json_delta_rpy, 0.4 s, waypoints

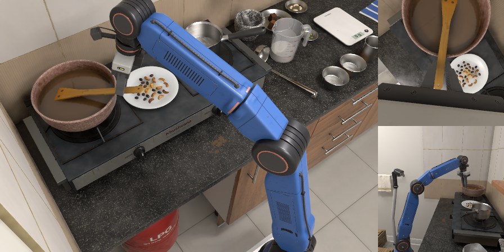R 850 228 1121, 17 18 -97, 73 -68 0, 23. Camera 111 498 1954, 49 -34 -80, -57 -82 0

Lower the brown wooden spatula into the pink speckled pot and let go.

{"arm": {"position": {"x": -0.2, "y": 0.6, "z": -4.1}, "rotation": {"roll": -0.9, "pitch": 0.8, "yaw": 0.0}, "grip": 0.00}}
